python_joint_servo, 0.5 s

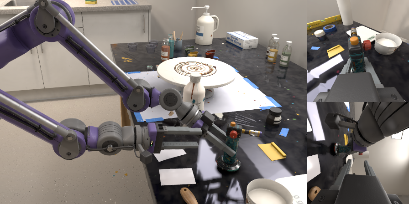R joints -42 68 128 0 2 -86, 635 422 134, 74 66 -10, 16 -2 99, 40. L joints 29 58 130 31 32 -34, 715 520 72, 83 17 -53, 20 -98 0, 36. Torso joints 317. Camera 894 -204 607, -47 74 -47, 84 54 1
right.servo_j([-0.725, 1.181, 2.242, -0.009, 0.033, -1.509])
right.gripper.move(0.040)
left.servo_j([0.498, 1.006, 2.275, 0.534, 0.551, -0.586])
left.gripper.move(0.036)
torso.move(0.317)

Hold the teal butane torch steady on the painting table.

right.servo_j([-0.725, 1.180, 2.244, -0.009, 0.033, -1.508])
left.servo_j([0.586, 1.015, 2.257, 0.923, 0.836, -1.113])
left.gripper.move(0.026)
